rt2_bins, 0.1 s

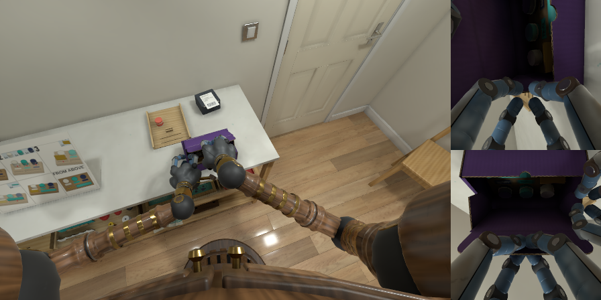R 560 16 209, 77 20 -61, 24 79 56, 4, tips 0 -12 178, 11 -1 178, -1 12 178, -13 1 178. L 544 135 122, 88 4 -47, -30 -72 -62, 20, tips 0 20 179, 19 0 179, 0 -20 179, -20 0 179. Base. Camera 102 -4 920, 52 -4 -85, -8 -100 0

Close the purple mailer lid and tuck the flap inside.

0 128 128 128 128 128 128 255 128 128 128 128 128 128 128 128 128 128 128 128 126 138 128 125 134 128 236 128 128 127 127 128 127 128 129 126 129 128 126 128 128 128
